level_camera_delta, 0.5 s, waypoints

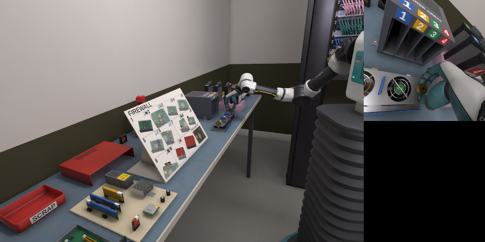R 301 428 1361, 1 100 0, -63 0 78, 18, tips 16 30 124, 24 63 125, 6 62 124, -9 41 58, -21 40 53. Base. Camera 479, -2 34 94, 100 6 0

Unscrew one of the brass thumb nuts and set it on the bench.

R500500501499395501485t500518494i498491498m500493497r499501499l500500499 B500500500
